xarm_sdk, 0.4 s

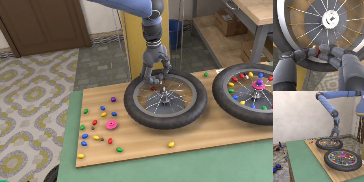R 551 -115 90, 6 1 -100, 32 -95 1, 2, tips 0 -13 159, 15 11 160, -15 11 160. Camera 1359 -313 789, -74 9 -67, 22 97 -11
arm.set_servo_cartesian([551.4, -115.0, 90.2, 179.3, -3.6, 18.7])
arm.set_gripper_position(10)
arm.move_thumb(0.0, -13.4, 159.2)
arm.move_index(15.2, 11.2, 160.3)
arm.move_middle(-15.2, 10.6, 160.4)

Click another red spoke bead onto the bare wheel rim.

arm.set_servo_cartesian([550.8, -115.0, 81.9, 179.3, -3.6, 18.7])
arm.set_gripper_position(0)
arm.move_thumb(0.0, -8.9, 157.2)
arm.move_index(15.2, 6.4, 158.8)
arm.move_middle(-15.2, 5.4, 158.9)
